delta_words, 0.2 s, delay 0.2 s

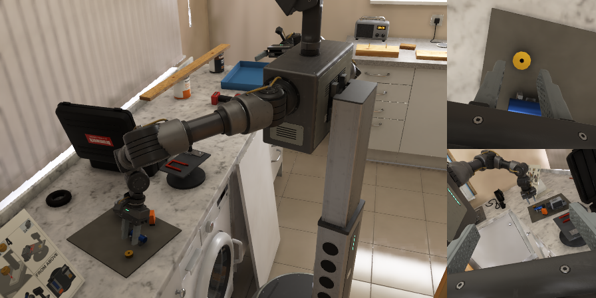R 165 571 1706, -64 7 -76, -75 17 64, 110. L -356 937 1029, -21 94 -28, -80 0 61, 40. Base. Camera 1927, -2 51 86, 100 5 0

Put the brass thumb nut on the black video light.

R right 0 L left 2 down 14 near 2 ccw 1 B500500500
